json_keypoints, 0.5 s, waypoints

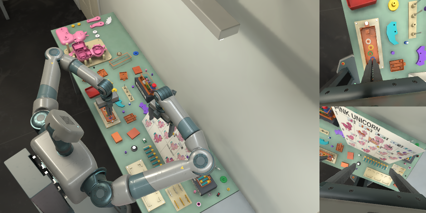R 506 -132 1111, 0 0 -100, 0 -100 0, 128. L 449 252 866, 0 0 -100, 96 -26 0, 3. Base. Camera -99 -673 2421, 43 39 -81, 72 -70 4
{"right": {"points": [506.2, -132.2, 1231.3, 505.9, -58.3, 1111.3, 505.8, -206.3, 1111.4]}, "left": {"points": [449.3, 252.3, 985.8, 460.6, 248.9, 865.9, 438.0, 255.1, 865.8]}, "base": [0.0, 0.0, 0.000]}

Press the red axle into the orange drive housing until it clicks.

{"right": {"points": [505.5, -132.4, 1231.5, 505.4, -58.4, 1111.5, 505.3, -206.4, 1111.5]}, "left": {"points": [449.4, 252.1, 986.9, 465.4, 248.0, 866.8, 432.2, 257.2, 867.0]}, "base": [-0.1, 0.0, 0.000]}
